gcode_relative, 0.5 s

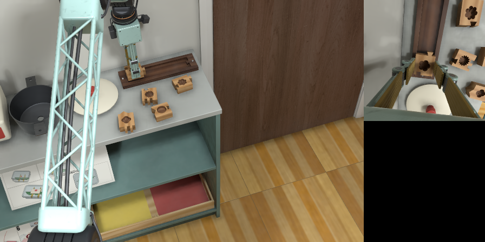R 914 -336 61, -1 0 -100, -100 0 1, 54. Camera -590 -135 1521, 62 -15 -77, -30 -95 -5

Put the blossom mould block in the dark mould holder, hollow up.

G91 G1 X0.1 Y-0.6 Z-5.4 A0.0 B0.0 C0.0 S42.1
